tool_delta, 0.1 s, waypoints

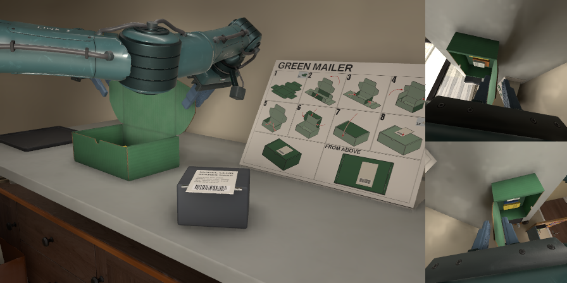R -46 127 942, -52 70 49, -68 2 -74, 27. L -303 127 1184, 54 69 -48, 68 -3 73, 27. Base. Camera 1159, 0 23 97, 100 0 0

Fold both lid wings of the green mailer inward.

R499500505500500500474 L500499506500500500473 B500500500
